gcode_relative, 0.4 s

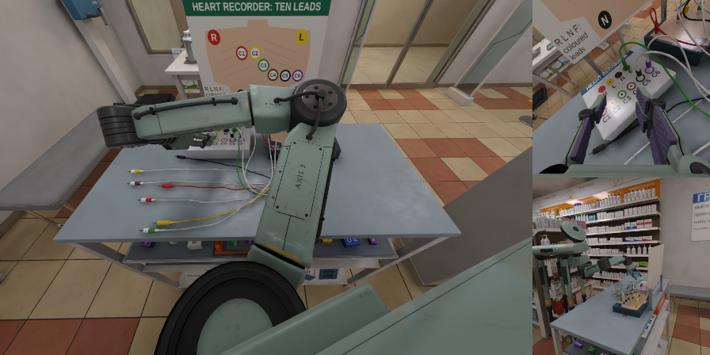R 744 -6 998, 60 -53 -60, -79 -51 -35, 48. Base. Camera 228 -27 1344, 60 -23 -76, -36 -93 0

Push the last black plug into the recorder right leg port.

G91 G1 X17.0 Y37.9 Z-8.8 A20.1 B8.7 C-13.1 S47.6
